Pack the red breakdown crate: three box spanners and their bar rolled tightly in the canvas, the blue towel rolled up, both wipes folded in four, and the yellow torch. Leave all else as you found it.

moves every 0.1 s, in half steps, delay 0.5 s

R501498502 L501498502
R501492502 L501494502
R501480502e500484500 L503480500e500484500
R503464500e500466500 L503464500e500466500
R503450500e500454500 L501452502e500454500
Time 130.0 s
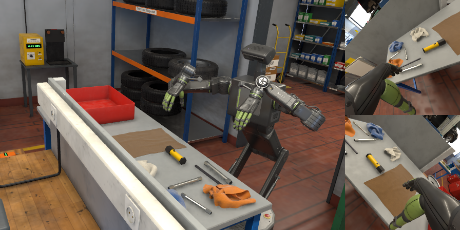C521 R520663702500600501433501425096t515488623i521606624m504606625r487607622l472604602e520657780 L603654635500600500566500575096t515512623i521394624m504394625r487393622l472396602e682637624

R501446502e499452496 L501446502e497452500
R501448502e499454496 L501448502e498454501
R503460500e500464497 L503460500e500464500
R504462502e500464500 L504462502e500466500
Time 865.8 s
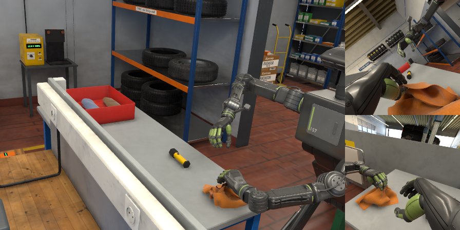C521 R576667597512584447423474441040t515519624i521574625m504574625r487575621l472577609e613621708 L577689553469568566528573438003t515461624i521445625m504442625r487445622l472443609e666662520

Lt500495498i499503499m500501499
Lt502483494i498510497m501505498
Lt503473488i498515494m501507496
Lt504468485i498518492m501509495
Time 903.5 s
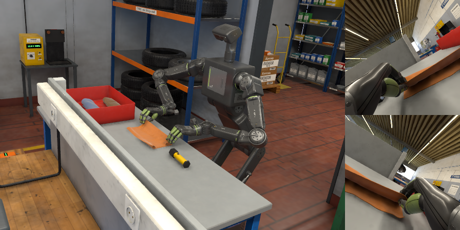C521 R477700725450569447441428463000t516545622i522556625m504555623r488552622l472554609e494653825 L516699671431568477559572537000t515457624i523448626m503450625r488453622l472451609e631680655

R498500501 L500500503
R495504504t503520490 L497504503t503472486
R495502504t502514494i498489496m501497500r500501500l500501500 L497504503t502480491i497513495m501504498r500498500l500498500
R497500503t500501500i498496499m501501501r500504500l500504500 L497500503t501494497i498504498m501498500r500494500l499495500
R498496501t500491502i499501500m500503501r500506500l500506500 L498496501t500507500i498495499m501492500r500493500l500491500
R499496498t500487502i499504500m500506501r500507500l500506500 L500494500t500506500i499497499m500493501r500493500l500493500
R499494498t500487502i499504500m500506501r500505500l500506500 L499494498t500511500i499492498m500490500r500493499l501493500
R499494498i500506500m500505501r500505500l500505500 Lm500494500r500493500l500494500
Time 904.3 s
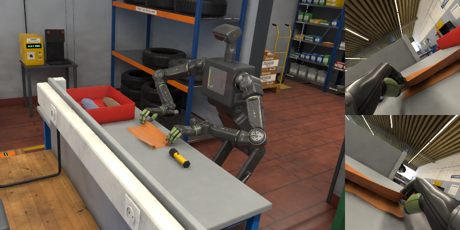C521 R476701725450569447441428463000t516545622i522556625m504555623r488552622l472554609e494653825 L515700671431568477559572537000t515457624i523448626m503450625r488453622l472451609e631681656

R500494500t500497500i500503500l500504500 L499496498i500494500m500495500r500493500l500493500
R502494499t500498500i500503500m500503500r500504500l500504500 L500494500t500505500i500495501m500496500r500493500l500493500e495496494
R504494502i500502500 L503494500t500503500i500497501e495494494
R507496505t500498500i500502500m500502500r500503500l500502500 L505496503r500497500
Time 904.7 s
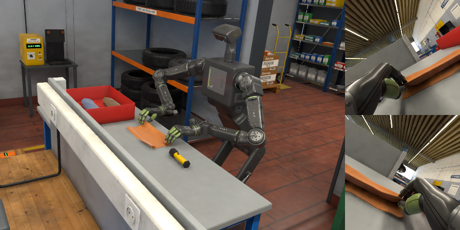C521 R475701725450569447441428463004t515539624i521557625m504558625r488558622l472559609e494653826 L514700671431568477559572537001t515461624i521445625m504444625r488446622l472443609e630681656

R511496507l500501500 L508496504
R515496509t500498500i500501500m500501500l500501500 L511496507500500497500t500501500i500499500m500499500r500499500l500499500
R520496512502500499500t500499500i500501500m500501500l500501500 L515496509
R523498515t500499500i500501500m500501500l500501500 L516496510502500499500t500501500i500499500m500499500r500499500l500499500
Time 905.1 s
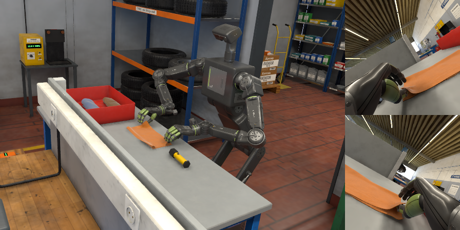C521 R475700725450569447441428463017t515531624i521563625m504563625r488563622l472565609e494653826 L514699671431568477558572537017t515469624i521437625m504437625r488438622l472435609e629681655

R523496515502500499500m500501500l500501500 L519496510502500499500
R524496514502500496500t500499500i500501500m500501500r500501500l500501500 L519496510502498496500t500501500i500499500m500499500r500499500l500499500
R521492514503500495500e499490508 L516492510503498495500
R519486513506500492500t500497500i500503500m500503500r500503500l500503500 L515486509506500492500t500503500i500497500m500497500r500497500l500497500
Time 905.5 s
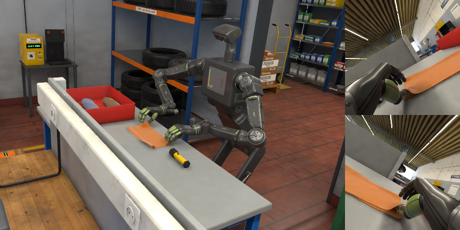C521 R477700726450569447441428462020t515529624i521565625m504564625r488566622l472567609e494653827 L515699671431569477559571537021t515471624i521435625m504435625r488435621l473433609e630680655

R517480512508500488500 L512480506508500488500i500498500m500498500r500498500
R515476509512500483500t500496500i500504500m500504500r500504500l500504500 L509474505510500484500t500504500i500496500m500496500r500496500l500496500
R512468508515500477500 L508466504514500479500
R509464505514500476500 L507464505515502475500
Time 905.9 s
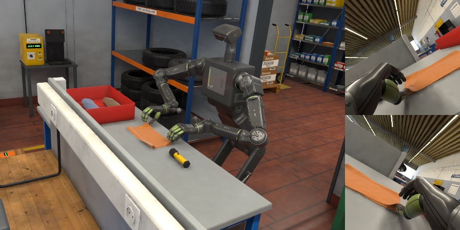C521 R481699729451570448440430461022t515528624i521566625m504566625r488566622l472568609e495653829 L519698674433570477560570539022t515472624i521434625m504434625r487434621l473432609e632680655

R508476504510500484500 L507476505509502482500
hold
R503496500 L503498500
hold
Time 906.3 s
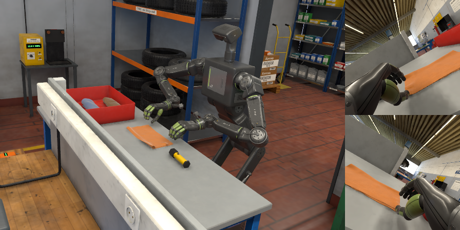C521 R485696732458578453434438457028t515525624i521569625m504569625r487569622l472571609e495649832 L521695675439577482566562543028t515474624i521432625m504432625r487431621l473429609e631678653

hold
hold
hold
R503498500 L500498503
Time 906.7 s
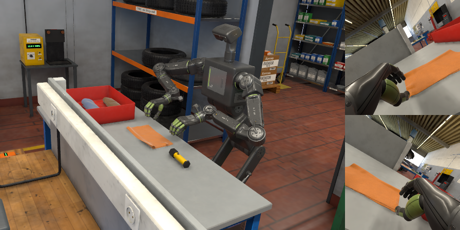C521 R487692733468585459427450453032t515523624i521570625m504570625r487571622l472573609e493643833 L522691676449585488573550546032t515476624i521430625m504430625r487429621l473427609e627675649

hold
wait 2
R501492486506484498500t500498500i500502500m500502500r500502500l500502500 L506486488502502499500
R497486471513470497500t500496500i500504500m500504500r500504500l500504500e490462500 L508474478502506499500e513466471
R495484465513466497500e489456496 L510470474500506500500e516460469
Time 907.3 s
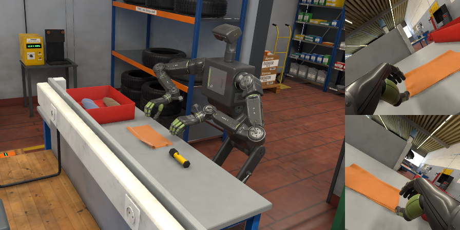C521 R487692733468585459427450453032t515523624i521570625m504570625r487571622l472573609e493643833 L522690676449585488573550546032t515476624i521430625m504430625r487429621l473427609e627675649

R498484466515464496500t500496500i500504500m500504500r500504500l500504500 L510470474502506499500
R499484467515464496500 L510468474502506499500
R498484468515464496500t500496500i500503500m500504500r500503500l500504500 L510468474500506500500
R498484468513464497500 L510468474500506500500
R498482466513464497500t501496500i500504500m500504500r500504500l500504500 L510470474502506499500
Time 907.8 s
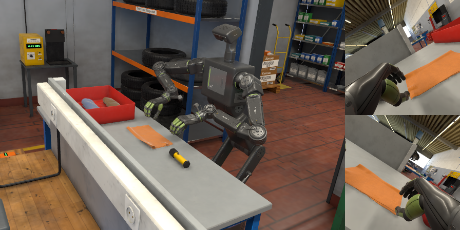C521 R487691730473588460432453443035t515522624i521572625m504572625r487573622l472574609e492640833 L523688674449586489574550545032t515476624i521430625m504430625r487429621l473427609e628672647

R499484464515464496500i500503500m500502500 L510470474502506499500
R501486466516464497500t500496500i500504500m500503500r500504500l500503500e486410439 L508470475502506499500
R501488466514464499500t500497500l500502500e494390420 L508468475500506500500
R500492469512466498500t500496500i500503500m500503500r500503500l500503500e506386402 L507470477499506498500
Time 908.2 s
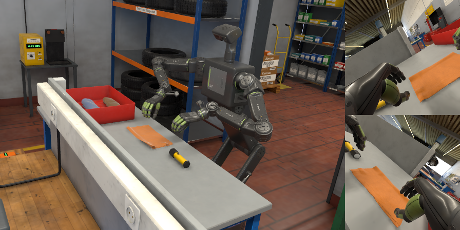C521 R486688722487592464449463422043t514518624i521576625m504576625r487577622l472578609e490631830 L525682668450586492576549542032t515476624i521430625m504430625r487429621l473427609e632663641

R498494478510476500500e513412417 L506476482502506499500
R498496488506486501500i500502500m500502500e515440442 L504482489
R501498492503490500500 L502486496500502500500
R499500493503490500500 L500488497499502498500
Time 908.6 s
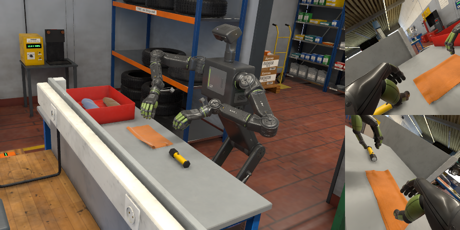C521 R486685715498596472472473408050t515514624i521580625m504580625r487580622l472582609e486616820 L526675663450587495579547539032t515476624i521430625m504430625r487429621l473427609e637655638

R501500492503490500500e506486469 L501488494499502498500
R502498490503488500500e500500482 L501488494500502500500
R501504486505482503500t500498500i500501500m500502500r500502500l500502500e500504474 L501482492500504500500
R501510479508474504500e505504452 L500472484500508497500
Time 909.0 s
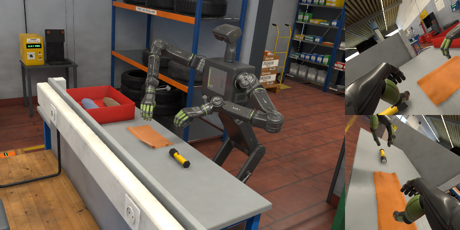C521 R486684709503598479490479403057t515511624i521583625m504583625r487583622l472585609e488597803 L527671659451587498581547536032t515476624i521430625m504430625r487429621l473427609e640648636

R500512472509466505500t500497500i500503500m500503500r500503500l501501500e508506440 L500462477500510497500
R502514470509464505500l500502500e506514438 L500460477502510499500
R502514467509464505500t500497500i500503500m500503500r500503500l500503500e503524443 L500460477502508499500
R502514467508464506500i500502500e499536452 L499462480500508497500
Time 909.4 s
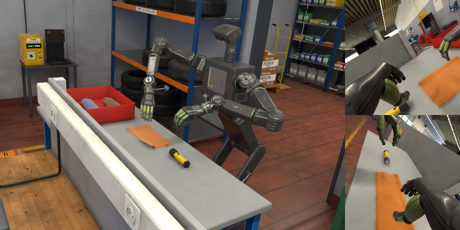C521 R486684707505598481499481402058t515510624i521583625m504583625r487583622l472586609e490593796 L527668657451587498582546535032t515476624i521430625m504430625r487429621l473427609e640646636

R501516473508468506500t500497500i500503500m500503500r500503500l500502499e499542457 L499464483500508497500
R501520479507472505500e499544464 L499468486502508499500
R502522483505476503500e500542469 L498472488500506500500
R501526486503484503500e498544476 L499478493499504498500
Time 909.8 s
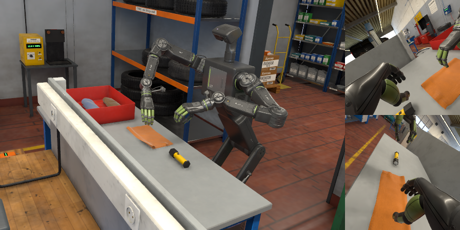C521 R486687701505599489522488403063t515508624i521586625m504586625r487586622l473588609e491594785 L527662653453588502584545530032t515476624i521430625m504430625r487429621l473427609e642640634

R501532492501490502500e496546485 L499486496
R500536500e492548494 L500494500500502500500
R500528503e494534499
Re497518503
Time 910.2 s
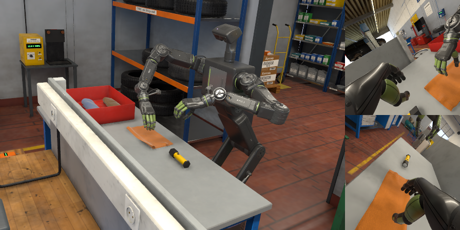C521 R486691696502600496544495410068t515506624i521588625m504588625r487589622l473589609e491603775 L527655649454589505587543525032t515476624i521430625m504430625r487429621l473427609e643636634

hold
hold
R501498502
hold
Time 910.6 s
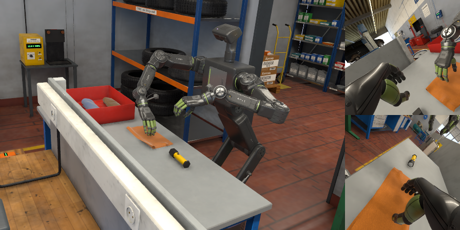C521 R486698693501600499554498416069t515505624i521589625m504589625r487589622l473588610e490612772 L527651647455589506588542523032t515476624i521430625m504430625r487429621l473427609e642635633

hold
R501498504 L499498506
hold
hold
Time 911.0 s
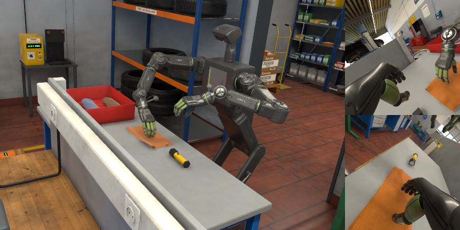C521 R485701693501600498554498416069t515505624i521589625m504589625r487589622l473588610e490614773 L527652647455589506588542523032t515476624i521430625m504430625r487429621l473427609e643635633

hold
R500502503
R500506503501500502500
R501508502e498516501
R501508502e497520503
R501508504e497518503
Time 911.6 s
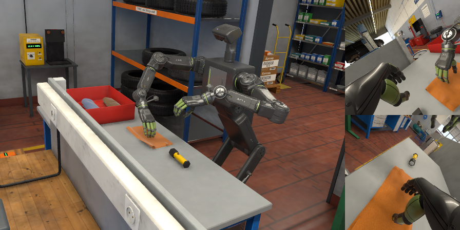C521 R485701693501600498554498416069t515505624i521589625m504589625r487589622l473588610e490614773 L527652647455589506588542523032t515476624i521430625m504430625r487429621l473427609e642635633

R501506504t500501500i500499500r500498500l499502500e498514504
Rt500506500i500497500m500499500r500494500l499500500
R500502503t501511500i500494500m500497500l500497500
Rt501514500i500493500m500496500
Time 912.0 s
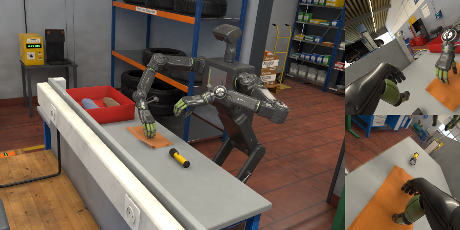C521 R485703693501600499554499416069t515505624i521589625m504589625r487589622l473588610e490615773 L527652647455589506588542523032t515476624i521430625m504430625r487429621l473427609e642635633

R503502503t501520499i499490500m500493500r500497500l500496500
Rt501514499m500493500r500495500l500496500
Ri500493500m500493500r500493500l500494500
Rt500503499i500495499m500493499r500491500l500492500
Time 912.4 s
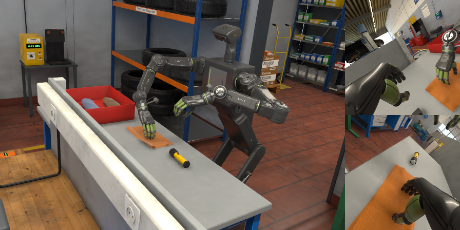C521 R485704693501600499554499416067t515507624i521587625m504589625r487586622l472588609e489618774 L527652647455589506588542523032t515476624i521430625m504430625r487429621l473427609e642635633

Rt499500500m500495500r500494500
Rt499495501i500501500m500499500r500499500l499500500
Rt499490501i500505501m500503501r500505500l500505500
R500502503t499489501i500506501r500507500l500507500
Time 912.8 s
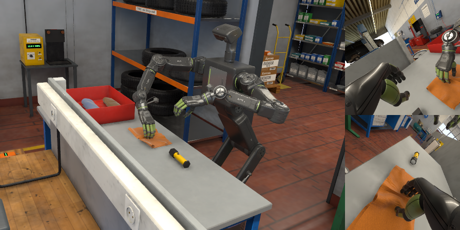C521 R485704693500600499554499416041t516524624i520578625m504582625r487581622l473582610e489618773 L527652647455589506588542523032t515476624i521430625m504430625r487429621l473427609e642635633

Rt500489500m500503500
Rt500491500i500503500m500502500
Rt500493500
Ri501502500m500502500
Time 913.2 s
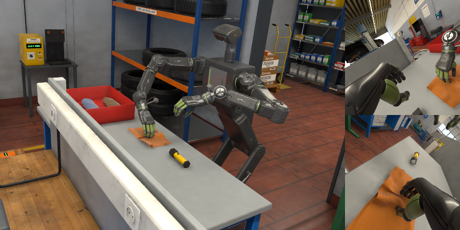C521 R485704693501600499554499416037t515524624i521575625m504577625r487575622l472577610e489618773 L527652647455589506588542523032t515476624i521430625m504430625r487429621l473427609e642635633

Rt500505500i500498500m500499500r500494500l500494499
Rt501513500i500494500m500497500
Rt501521498i500490499m500495499
Rt502523496i500489498m500494499
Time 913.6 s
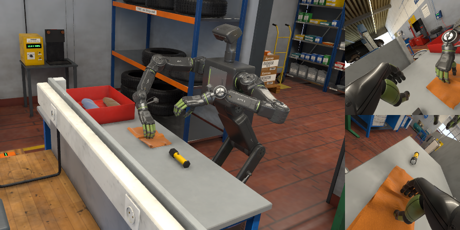C521 R485704693501600499554499416052t515513624i521580625m504580625r487581622l472583610e489618773 L527652647455589506588542523032t515476624i521430625m504430625r487429621l473427609e642635633

Rt502520495i500489498m500493499r500496500l500496500
Rt501508498i500493499m500494500r500494500l500494500
Rt500500501i500497500
Rt499493503i500501501m500500501r500498500l500498500
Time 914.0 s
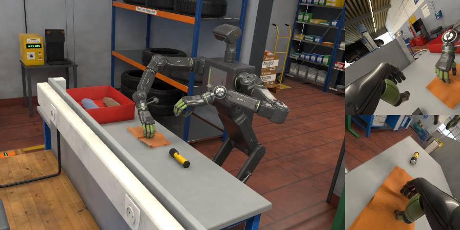C521 R485704693500600499554499416046t515517624i521577626m504579625r487576622l473577609e489618773 L527652647455589506588542523032t515476624i521430625m504430625r487429621l473427609e642635633

Rt499488503i500505501m500502501r500502500l500502501
Rt499486503i500507501m500503501r500504500l500504500
Rt499487502i500507501r500504500l500504500
Rt499489502i500505501
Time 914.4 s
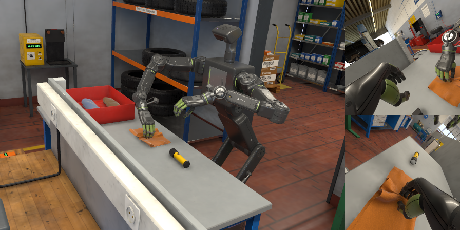C521 R485704693501600499554499416016t517537620i521566624m504571624r487571622l472573609e489618773 L527652647455589506588542523032t515476624i521430625m504430625r487429621l473427609e642635633

Rt499493501i500500501m500499501r500499500l500499500
Rt500498500i500501500m501500500r500495500l500495500
Rt501506499i500498499m500499499
Rt501511498i500495499m500498499r500496500l500496500
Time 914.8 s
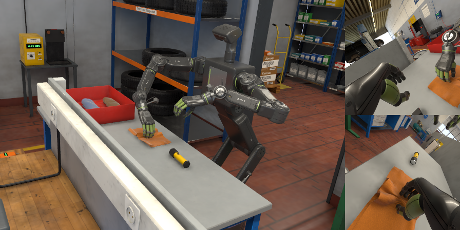C521 R485704693501600499554499416027t516528623i521570625m504572625r487572622l472574609e489618773 L527652647455589506588542523032t515476624i521430625m504430625r487429621l473427609e642635633

Rt501514497i500494499m500497499
Rt502519495i500491498m500495499
Rt502521493i500489498m500494499r500499500l500499500
Rt502517494i500489498m500494499r500498500l500498500
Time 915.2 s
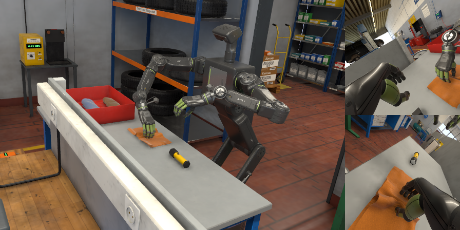C521 R485704693501600499554499416036t515522624i521573625m504573625r487571622l472573609e489618773 L527652647455589506588542523032t515476624i521430625m504430625r487429621l473427609e642635633

Rt501512496i500491498m500494499r500496500l500497500
Rt501509497i499490497m500495499r500496500l500496500
Rt501510496m500495499r500496500l500496500
Rt501510496i499489497m500495499r500497500
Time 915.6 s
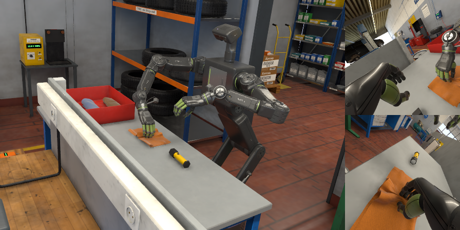C521 R485704693501600499554499416014t516538620i521566624m504569624r487568622l472570609e489618773 L526652647455589506588542523032t515476624i521430625m504430625r487429621l473427609e642635633

Rt501511496r500497500l500497500
Ri500488497m500495499
Rt501512495r500498500l500498500
R501500504i500487496m501494499r500498500l500498500
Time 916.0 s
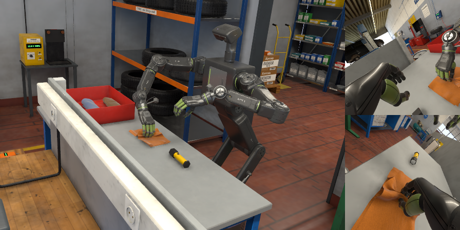C521 R485704693501600499554499416003t517546619i521564624m504564623r487565622l472567609e489618773 L527652647455589506588542523032t515476624i521430625m504430625r487429621l473427609e642635633

Rt501513494r500497500
Ri500487496l500498500
Rt501514494i500486496m500494498
hold
Rr500498499
Rt501515493i499486495m500494498l500499500
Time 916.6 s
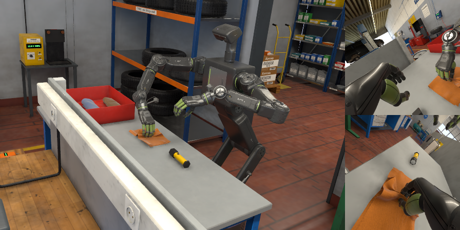C521 R485703693501600499554498416002t517546620i521563625m504562624r487561622l472562609e489618773 L527652647455589506588542523032t515476624i521430625m504430625r487429621l473427609e642635633

hold
Ri499485495m500493498
Rt501516493l500499500
Rr500498500
hold
R501500504t501517492l500499500
R501494504i499484494m501493497
R501488504
R500482503r500498500
R501476502
R501474502
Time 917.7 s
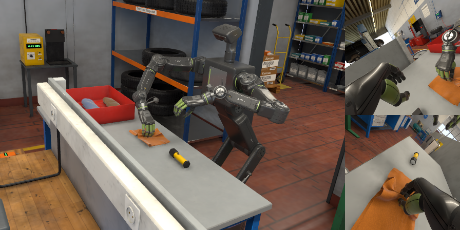C521 R485703693501600499554498416001t517545621i521562625m504561625r487558622l472559609e489618774 L527652647455589506588542523032t515476624i521430625m504430625r487429621l473427609e642635633

R500472503
R500470503
R501468502
R501464502
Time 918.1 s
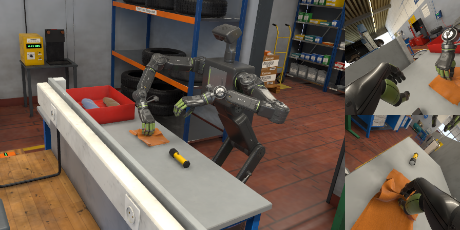C521 R485701693501600499554499416001t517545621i521562625m505561625r487557622l472558609e489616774 L526652647455589506588542523032t515476624i521430625m504430625r487429621l473427609e642635633

R503462503m500493497e498490510
R501462504
R500462503
R500462503
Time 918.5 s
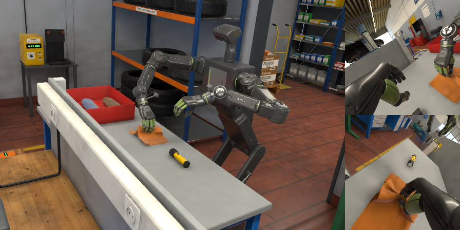C521 R485695693501600499554499416001t517545621i521562625m505560625r487556622l472558609e489612775 L527652647455589506588542523032t515476624i521430625m504430625r487429621l473427609e642635633

R501460502
R503460503
R501460504
R500460503
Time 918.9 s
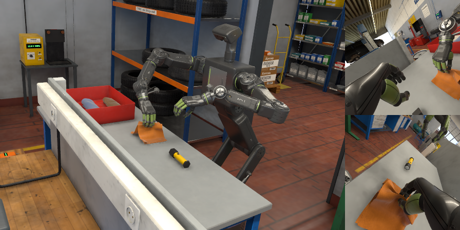C521 R485687693501600499554499416001t517545621i521562625m504560625r487556622l472558609e489609777 L527652647455589506588542523032t515476624i521430625m504430625r487429621l473427609e642635633

R501458502
R503458503
R501458504
R500460503
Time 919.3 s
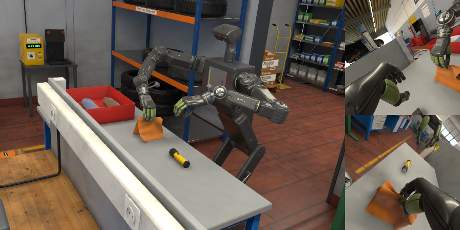C521 R485680693501600499554499416001t517545621i521562625m504560625r487556622l472558609e490604778 L527652647455589506588542523032t515476624i521430625m504430625r487429621l473427609e642635633

R500462503
R501476502
hold
hold
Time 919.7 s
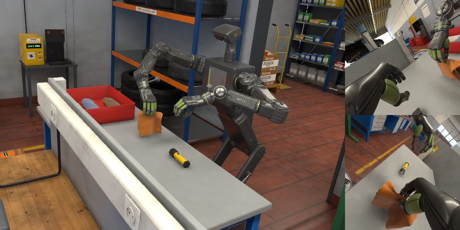C521 R485670693501600499554499416001t517545621i521562625m504560625r487556622l472558609e491599780 L527652647455589506588542523032t515476624i521430625m504430625r487429621l473427609e642635633

R501498504
R501498504
hold
hold
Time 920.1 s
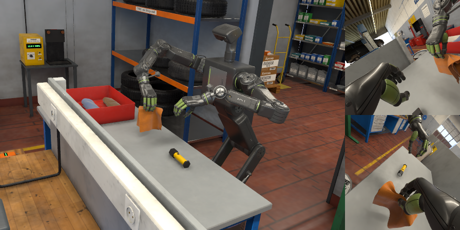C521 R485664693501600499554499416001t517545621i521562625m504560625r487556622l472558609e492595780 L527652647455589506588542523032t515476624i521430625m504430625r487429621l473427609e642635633

hold
hold
hold
hold
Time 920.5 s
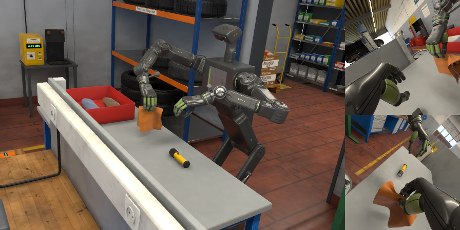C521 R485664693501600499554499416001t517545621i521562625m504560625r487556622l472558609e492595780 L526652647455589506588542523032t515476624i521430625m504430625r487429621l473427609e642635633

hold
hold
hold
hold
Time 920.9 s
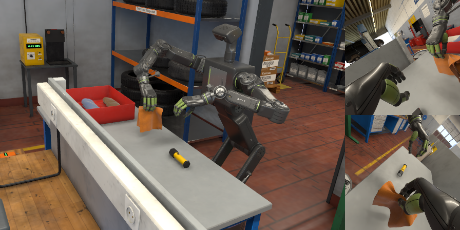C521 R485664693501600499554499416001t517545621i521562625m504560625r487556622l472558609e492595780 L527652647455589506588542523032t515476624i521430625m504430625r487429621l473427609e642635633

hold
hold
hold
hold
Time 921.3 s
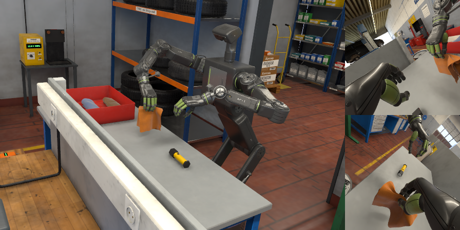C521 R485664693501600499554499416001t517545621i521562625m504560625r487556622l472558609e492595780 L527652647455589506588542523032t515476624i521430625m504430625r487429621l473427609e642635633

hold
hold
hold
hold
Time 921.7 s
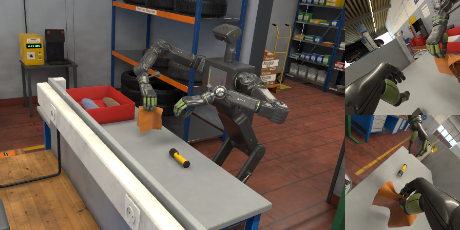C521 R485664693501600499554499416001t517545621i521562625m504560625r487556622l472558609e492595780 L527652647455589506588542523032t515476624i521430625m504430625r487429621l473427609e642635633

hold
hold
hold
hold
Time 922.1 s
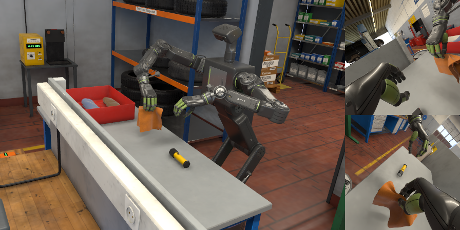C521 R485664693501600499554499416001t517545621i521562625m504560625r487556622l472558609e492595780 L527652647455589506588542523032t515476624i521430625m504430625r487429621l473427609e642635633

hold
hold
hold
Re496512501
